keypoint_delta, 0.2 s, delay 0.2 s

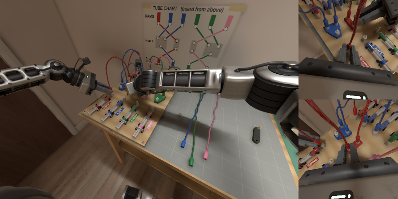R -85 326 437, -42 63 66, 84 0 54, 12. L -198 327 421, 74 63 24, 30 2 -95, 12. Base. Head 13 43. Camera 378, 0 68 73, 100 0 0

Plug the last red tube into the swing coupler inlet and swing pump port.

R499519502511505503492505491 L501520502495502508502503486 B500500500
